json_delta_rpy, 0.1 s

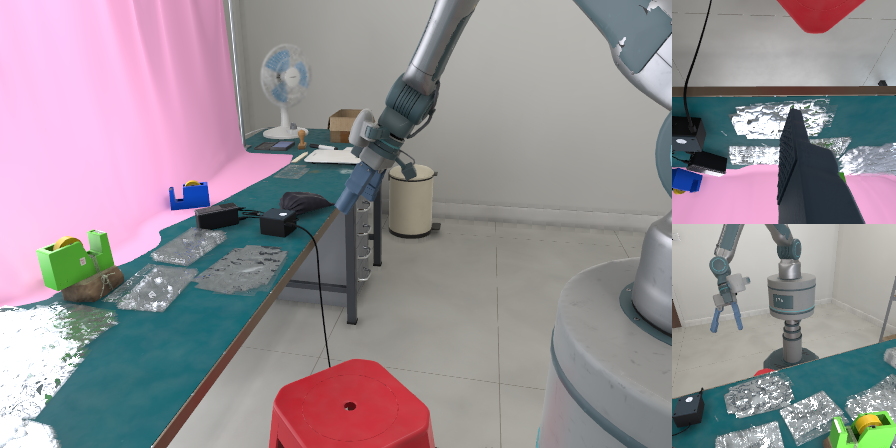R 692 43 840, 31 42 -85, -54 82 21, 90. Camera -176 550 1204, 81 -45 -37, -50 -87 -3

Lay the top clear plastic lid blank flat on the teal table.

{"arm": {"position": {"x": 10.9, "y": 17.3, "z": -6.8}, "rotation": {"roll": -0.4, "pitch": -2.0, "yaw": 2.1}}}
